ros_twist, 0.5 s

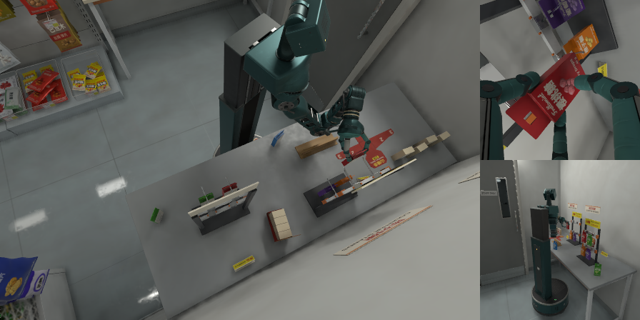R 431 83 275, 67 -23 -71, -5 93 -35, 55, tips 0 -38 152, 26 15 150, -34 20 152. Base. Camera 324 -574 1226, -20 29 -94, 71 70 7

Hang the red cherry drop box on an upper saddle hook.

twist: {linear: {x: 0.016, y: -0.007, z: -0.004}, angular: {x: -0.01, y: -0.01, z: 0.02}}
gripper: {position: 0.040}
thumb: {thumb_x: 0.000, thumb_y: 0.000, thumb_z: 0.000}
index: {index_x: 0.000, index_y: 0.000, index_z: 0.000}
middle: {middle_x: 0.000, middle_y: 0.000, middle_z: 0.000}
cmd_vel: {linear: {x: 0.000, y: 0.000}, angular: {z: 0.000}}
